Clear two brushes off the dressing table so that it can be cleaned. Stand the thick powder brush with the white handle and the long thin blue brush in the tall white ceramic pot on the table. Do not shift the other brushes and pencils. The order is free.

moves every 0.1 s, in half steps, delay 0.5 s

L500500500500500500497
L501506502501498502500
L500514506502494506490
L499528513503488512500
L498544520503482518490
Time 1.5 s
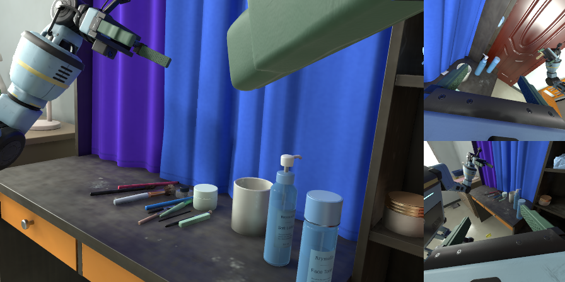C512 R517498284475527593596491528110e481535204 L473498421582530451459472413110e391547428

L498556527505478522500
L497560529507474523489
L498562531508472525500
L498564531506474526490
L495564530506474526500
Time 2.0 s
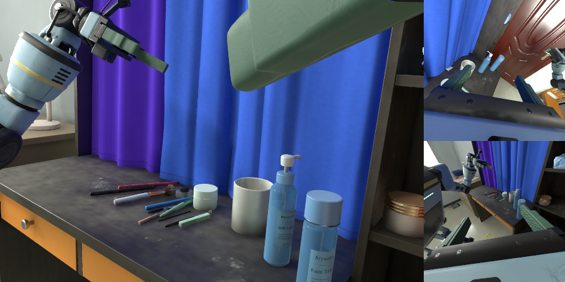C512 R517498284475527593596491528110e481535204 L473502423583536457467471410090e389547428

L495566530506474526493
L495568530506474526500
L493572531506472526495
L492576529508472525500
L492580529508474525496
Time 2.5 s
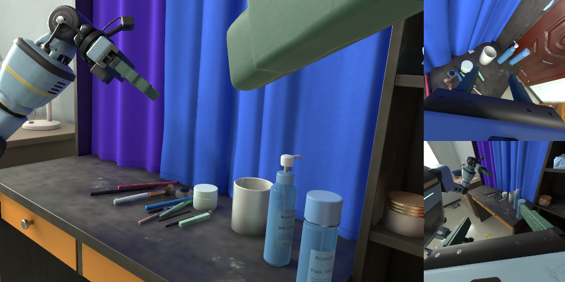C512 R517498284475527593596491528110e481535204 L472519431580556480496471404066e382548426

L492582529506474526500
L492582529506474526495
L492582529506474526500
L491582530506474526500
L494576526506476521500
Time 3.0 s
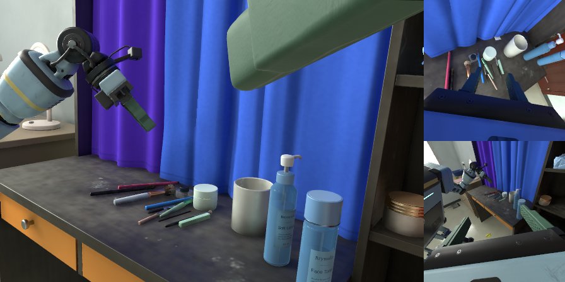C512 R517498284475527593596491528110e481535204 L470539439567574503526480406050e376548425

L496568521505480517500e510502503
L500554515503486512500
L504534509502494506497
L502518506501498502500
hold
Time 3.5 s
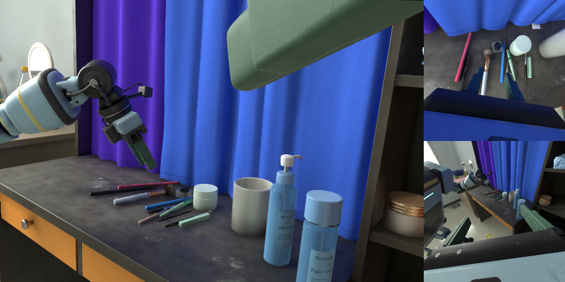C512 R517498284475527593596491528110e481535204 L468562447544587521552494415045e374546425

hold
hold
hold
L500500500500500500495
L503502503500502500500
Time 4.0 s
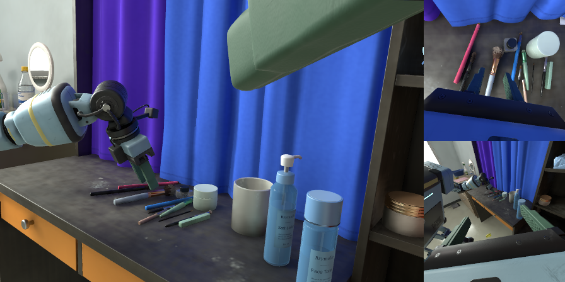C512 R517498284475527593596491528110e481535204 L468573451535590526559500419042e375546426

L508506503500502500495
L509506505500502500500
L509504505500502500496
L509504505500502500500
L509506505500502500500
L507506506500502500500
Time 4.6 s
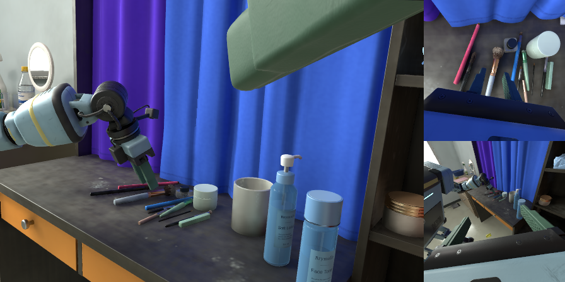C512 R517498284475527593596491528110e481535204 L469573451536590526559500419032e376546426

L507506506500502500500
L507508506500502500500
L506510504
L504510500
L503510501
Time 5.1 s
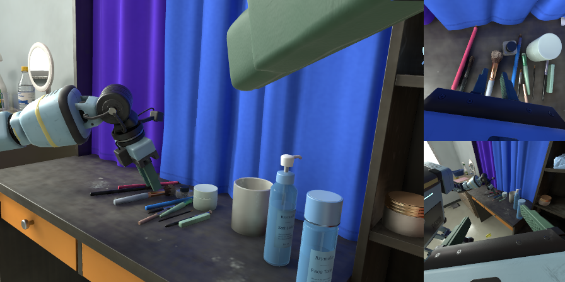C512 R517498285475527593596491528110e481535204 L471575452536590525557500418028e377545427

L503510503
L503510503
L503510501
L503512501
L503512501
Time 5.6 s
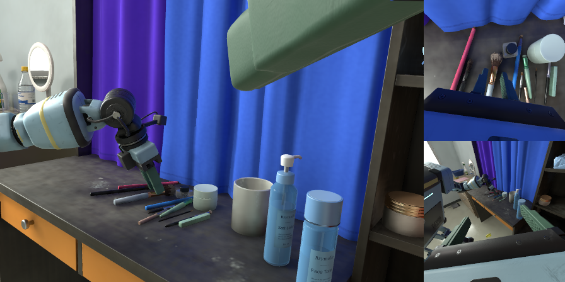C512 R517498285475527593596491528110e481535204 L472577453536590525556500417028e378545427

L503510501
L501510502
L500512500
L500500500
hold
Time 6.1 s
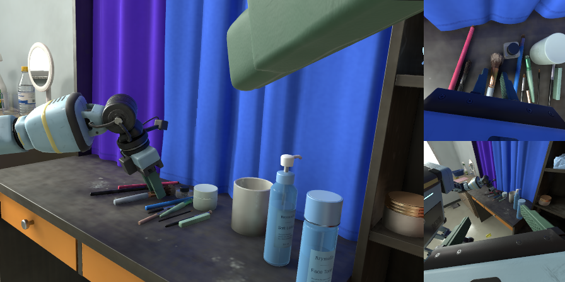C512 R517498284475527593596491528110e481535204 L473580454536590525556500417028e379546427

hold
hold
hold
hold
hold
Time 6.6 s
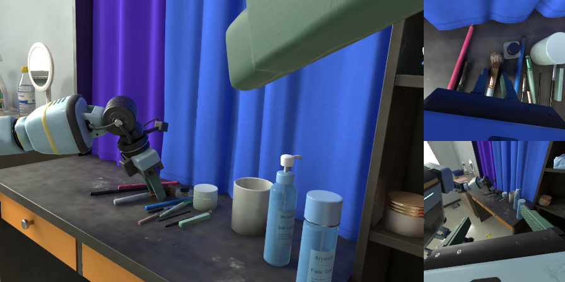C512 R517498285475527593596491528110e481535204 L473581454536590525556500417028e379546427

L500498500500500500495
hold
L500498500500500500495
hold
L500500500500500500495
hold
L500500500500500500496
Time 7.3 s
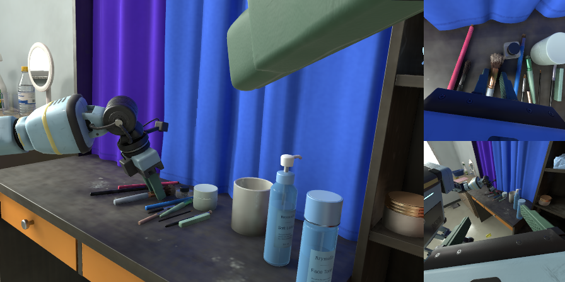C512 R517498284475527593596491528110e481535204 L473581454536590525556500417023e379546427

hold
L500500500500500500496
L500500500500500500505
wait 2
L497490499
L497476497
L497454493501502497500
L502438488500502496500
L520428479503506490500
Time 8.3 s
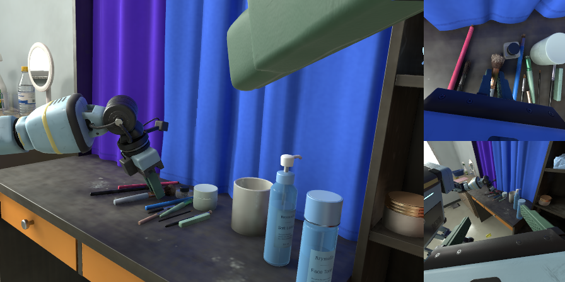C512 R517498284475527593596491528110e481535204 L473580454536590525556500417014e379546427

L541422473504510483500
L560422462505514476500
L573422457505518470500
L577422456506520467500
L579420455506518467500
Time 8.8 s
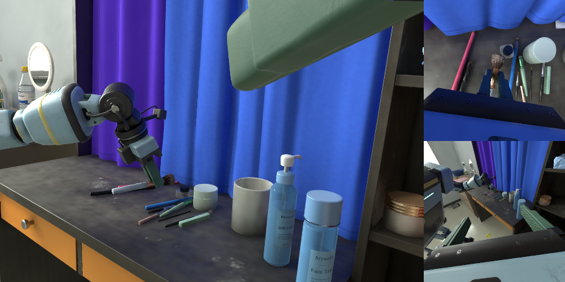C512 R517498284475527593596491528110e481535204 L473571452538589525556499417014e379544428

L578418453506518467500
L578420453506518467500
L577428456506518467500
L575438461508518467500
L571458467508518467500
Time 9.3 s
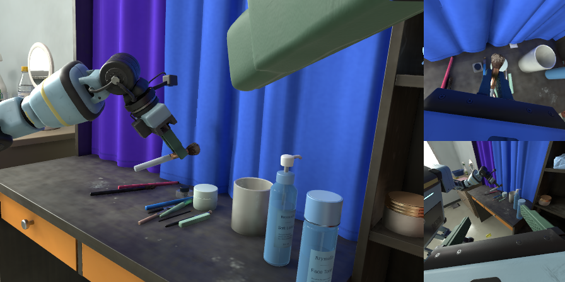C512 R517498285475527593596491528110e481535204 L489550442560577522543493410014e386541432

L569478472507518465500
L568494476506516463500
L565502480506516463500
L563504481507514465500
L561506480507514465500
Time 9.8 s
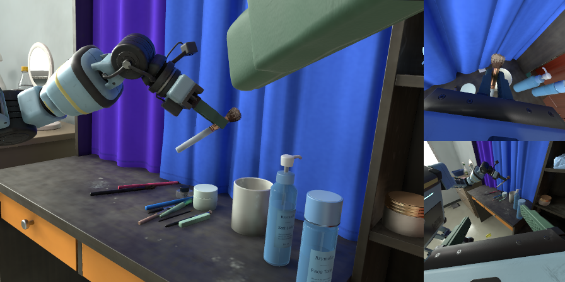C512 R517498284475527593596491528110e481535204 L510530431583554515525489404014e397536435

L555510482506514467500
L548514485506512474500
L532514489505508481500
L516512496502504488500
hold
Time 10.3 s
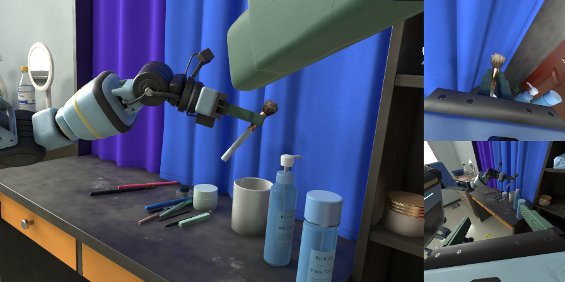C512 R517498285475527593596491528110e481535204 L528527424597524504506491401014e405546429

L502504499
hold
hold
L498506501
L496516500
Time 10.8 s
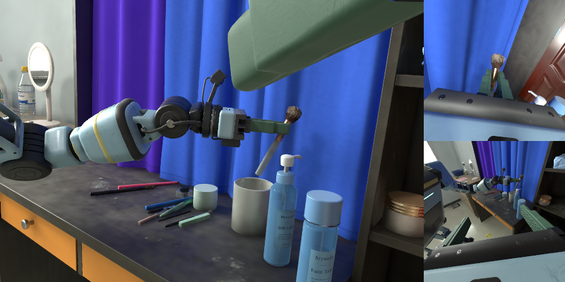C512 R517498284475527593596491528110e481535204 L539529421600503495495496400014e410551425

L491532499
L489546500
L487554499
L487556499
L487552499
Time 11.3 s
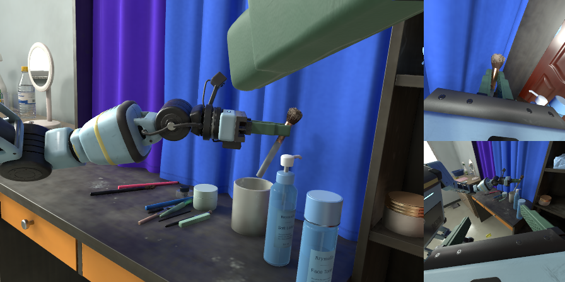C512 R517498284475527593596491528110e481535204 L539530420600502495495496400014e410551425

L489548500
L491542499
L493534499
L494526500
L494520500
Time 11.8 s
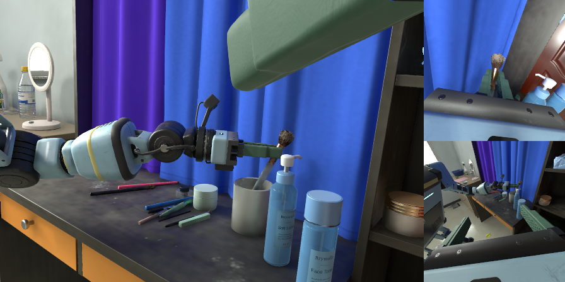C512 R517498284475527593596491528110e481535204 L536543420600502495495496400014e405555423

L497512499
L500506500500498500522
hold
hold
hold
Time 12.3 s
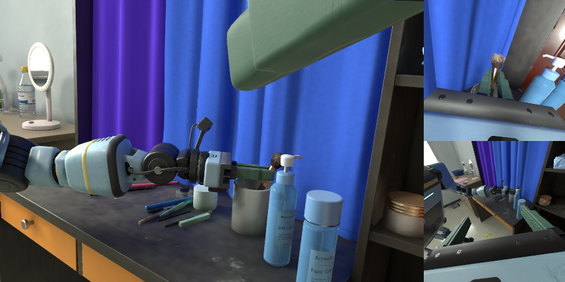C512 R517498284475527593596491528110e481535204 L534553420600502495495496400014e401556421

hold
hold
L489494500
L478486500
L465478505500500504500e467490509
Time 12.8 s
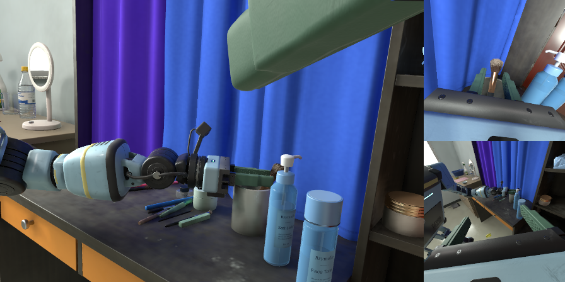C512 R517498284475527593596491528110e481535204 L533555420600503496496496400036e401557420

L454474510499498507497e458490508
L454480519497492514500e461498501
L459492527494488522500
L464500534492484527500
L465508536491482532497
L465508536492482533500
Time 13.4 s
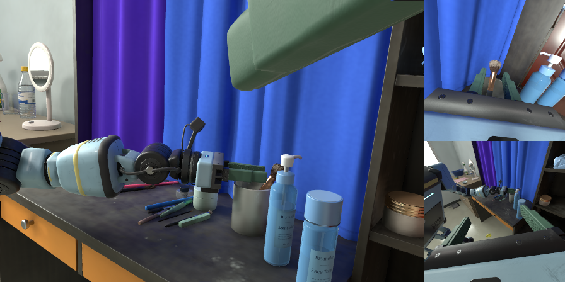C512 R517498284475527593596491528110e481535204 L529552421600504496496496400036e397557421

L466508538492482533500
L466510538491482532500
L465510536491482532496
L462510535492482533500
L463512532492482533500
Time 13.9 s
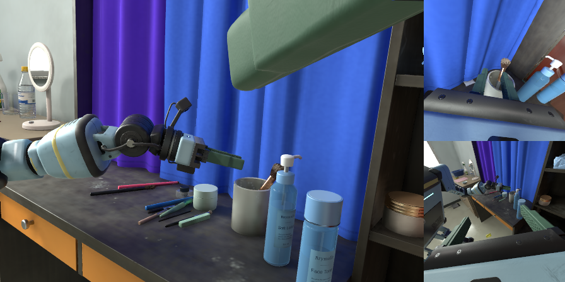C512 R517498284475527593596491528110e481535204 L517550428597525507509490401030e389557421

L463516530492482533500
L459520527491482532500
L456522524491482532500
L455524523492482533497
L457524522492482533500
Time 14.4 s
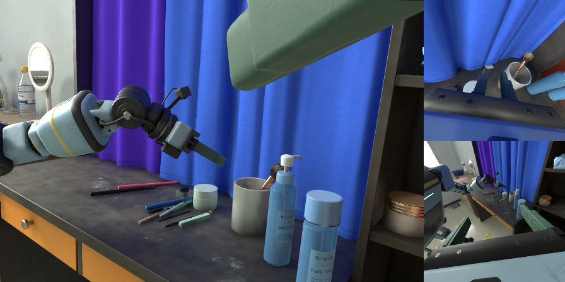C512 R517498285475527593596491528110e481535204 L507553438582553519529488405026e389550426

L459524521491482532500
L465528521494484526500
L474530517496488521500
L487526512497494514500
L497518508
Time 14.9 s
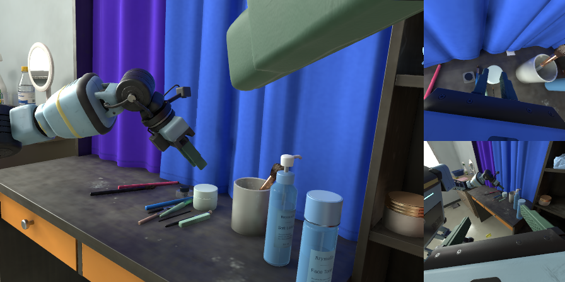C512 R517498284475527593596491528110e481535204 L496558445559577526548492413026e391542431

L501510502
L500504500
L500500500500498500500
L500500500
hold
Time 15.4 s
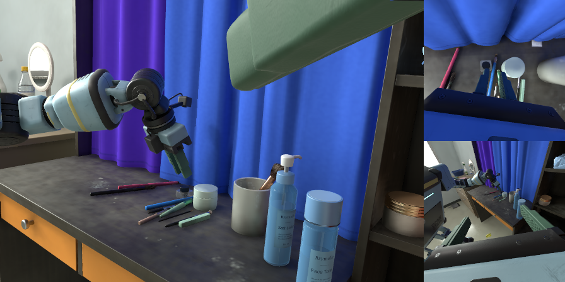C512 R517498285475527593596491528110e481535204 L488565450537589527560500420023e393537434

L500500500500500500497
L505502502500500500497
L512506508
L521512513
L528516517500500500495
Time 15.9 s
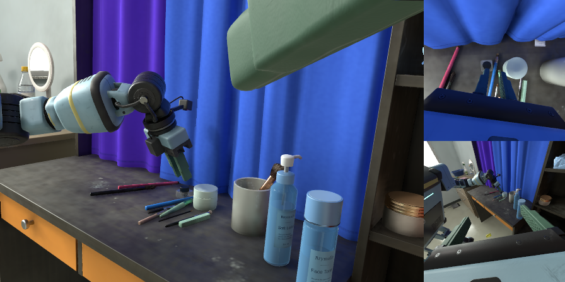C512 R517498284475527593596491528110e481535204 L488566450536589527561500420023e393537434

L532518519
L530518520
L526522515
L517526510
L512528508
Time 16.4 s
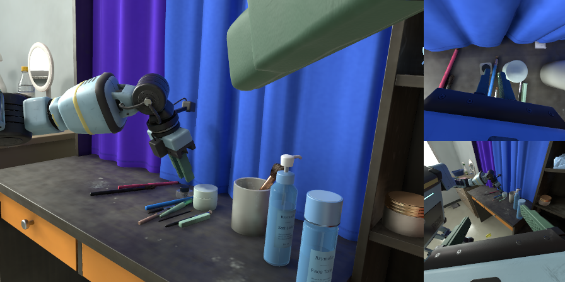C512 R517498284475527593596491528110e481535204 L490568452536589527561500421020e396537434

L509526507
L507524506
L506522504
L503514503
L503508501
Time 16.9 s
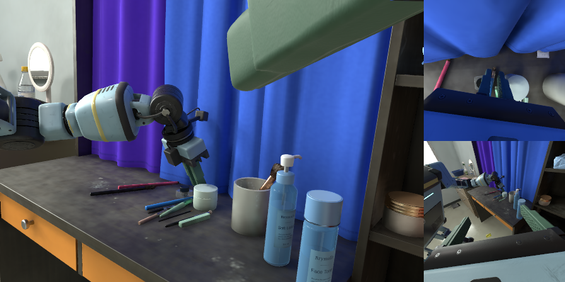C512 R517498285475527593596491528110e481535204 L497574457536589527561500421015e402539433

hold
hold
L500500500500500500495
hold
L500500500500500500497
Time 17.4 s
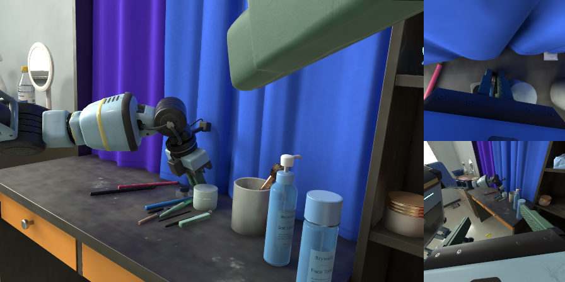C512 R517498285475527593596491528110e481535204 L499580458536589527561500421015e404541432

hold
hold
hold
L497488499500500500497
L497474497
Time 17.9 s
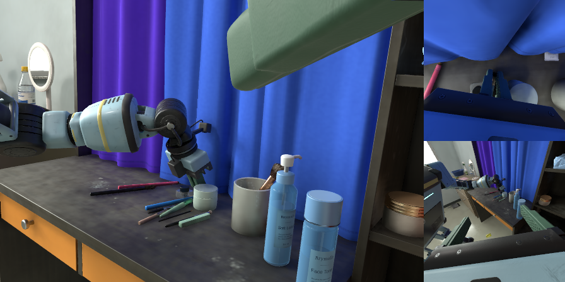C512 R517498284475527593596491528110e481535204 L500580458536589527561500421010e404541432

L493452494501500497500
L492432490502502495500
L497416486504504490500
L503404486507508484500
L510394483508512477500e484482509
L514388481508514471500
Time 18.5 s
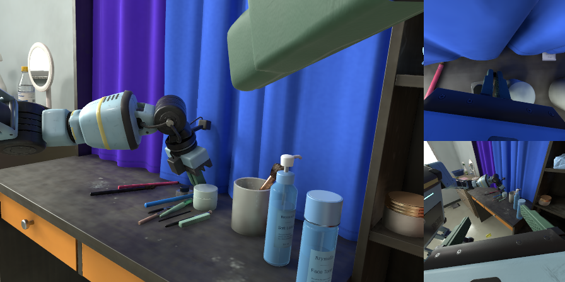C512 R517498285475527593596491528110e481535204 L499578458536589527561500421008e404540432

L515388479509514470500
L515386479511514469500
L517390478511514469500
L521400476511514468500
L529422475511514468500
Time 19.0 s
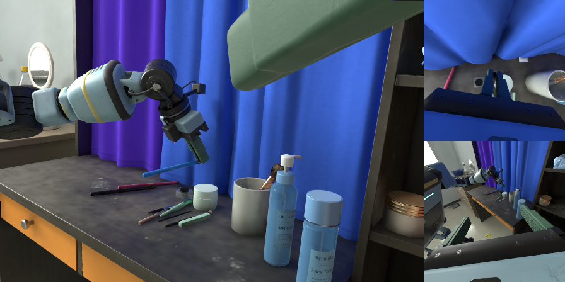C512 R517498284475527593596491528110e481535204 L499554454549582529556497417008e399533436

L538450471511514468500
L547474468512516467500
L553490465512516465500
L557498464512514465500
L557498464510514466500
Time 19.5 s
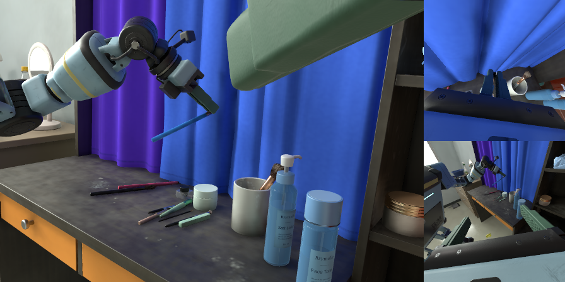C512 R517498284475527593596491528110e481535204 L504523448574561528542491410008e398531437

L554498463510516466500
L552498464512516465500
L552498464512514465500
L550498464512514467500
L545500467511514469500
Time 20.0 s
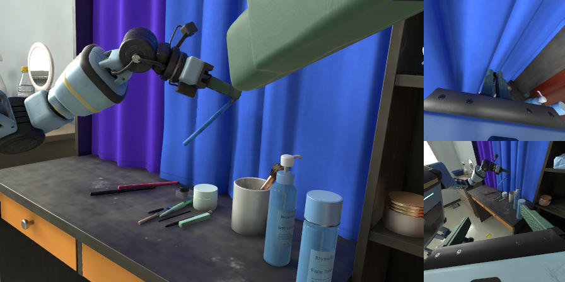C512 R517498285475527593596491528110e481535204 L517516439592532522526491404008e401541432

L538506471509512475500
L525508481506508483500
L513508490503504490500
L505504496
L502502499499500498500
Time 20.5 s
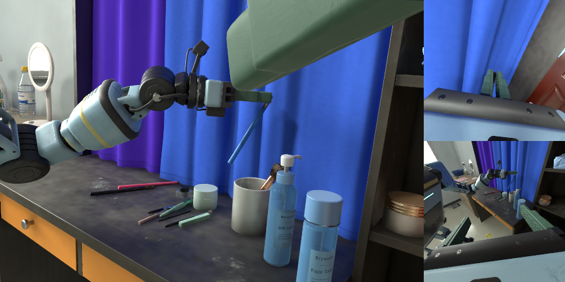C512 R517498285475527593596491528110e481535204 L531516429600500510510496401008e408552424

hold
hold
L498508501
L497518499
L496532500e488516487
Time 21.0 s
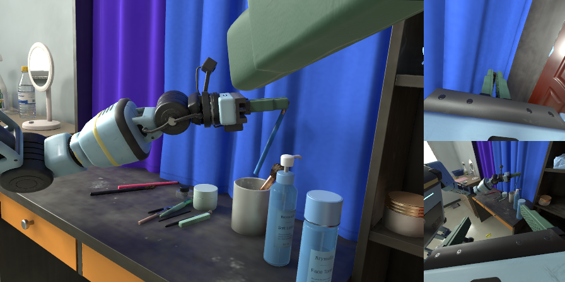C512 R517498284475527593596491528110e481535204 L538517424599486503503500400008e412555421

L492544501e484520483
L491554499501500502500e479518485
L491558499e477514492
L491554499e478510494
L491548499e483508494
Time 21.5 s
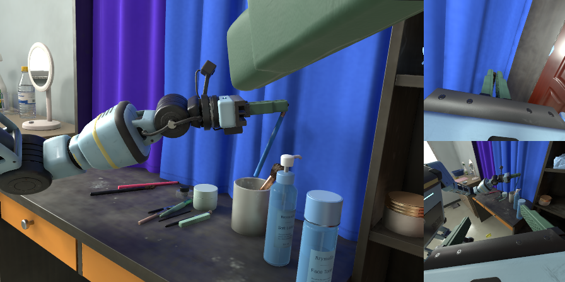C512 R517498284475527593596491528110e481535204 L537519424599485503503500400008e411556420

L494540500e486508493
L494536500e489508494
L496528500e492504497
L497520499e495502498
L498512501e497500499
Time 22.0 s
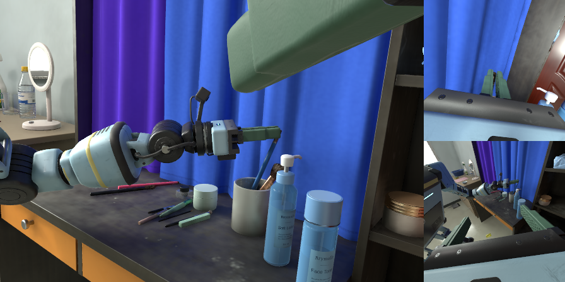C512 R517498285475527593596491528110e481535204 L535533424599486503503500400008e406560417

L498508501500500500513e498500501
hold
hold
hold
hold
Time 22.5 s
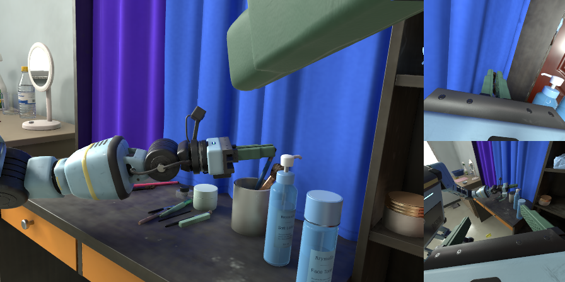C512 R517498285475527593596491528110e481535204 L534542424599486503503501400008e403562416

hold
L494490500
L485480500500500500503e489502500
L474466500e480502499
L465454499502502504514e475498502
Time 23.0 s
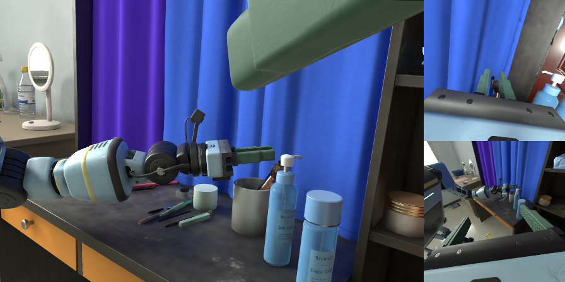C512 R517498284475527593596491528110e481535204 L533543424599486503503501400021e403562416

L462448498500502511500e477494507
L469450498499500518523e486486514
L478456498500500526500
L483460500500500532533
L485464500499500535500
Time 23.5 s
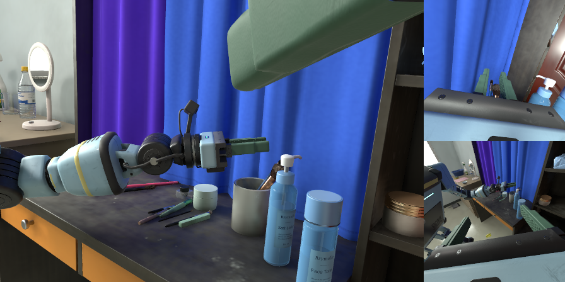C512 R517498284475527593596491528110e481535204 L529537424599486503503501400031e400562416

L485464500498500538530
L484468498499500535500
L485472500499500530513
L489480500499500524500
L494486500500500515500
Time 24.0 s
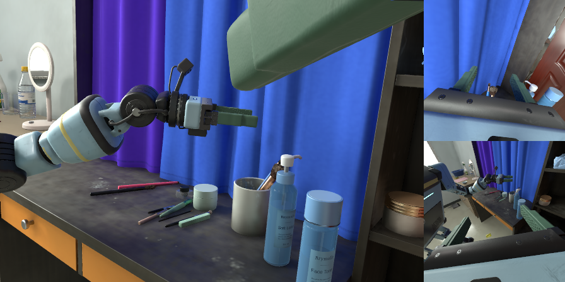C512 R517498285475527593596491528110e481535204 L522525424600509503503501400080e398556421

L496492500499500509500
hold
hold
hold
hold
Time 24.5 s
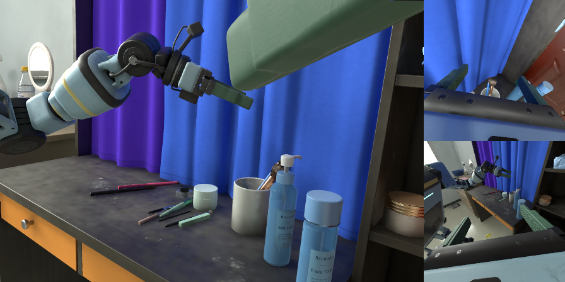C512 R517498284475527593596491528110e481535204 L518517424594535503503500400110e402540433

hold
hold
hold
hold
hold
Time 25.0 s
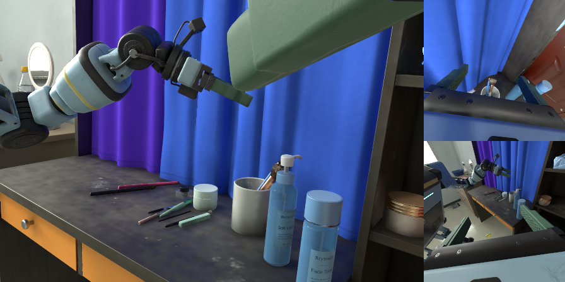C512 R517498285475527593596491528110e481535204 L518516424593538503503500400110e402537434

hold
hold
hold
hold
hold
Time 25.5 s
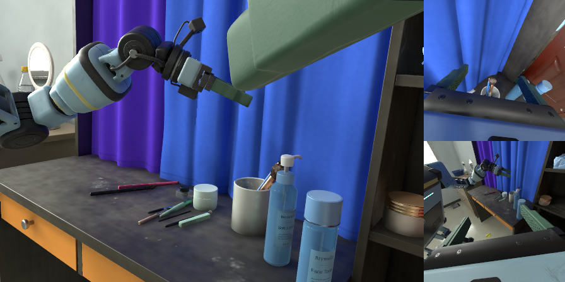C512 R517498285475527593596491528110e481535204 L518516424593538503503500400110e402537434

done
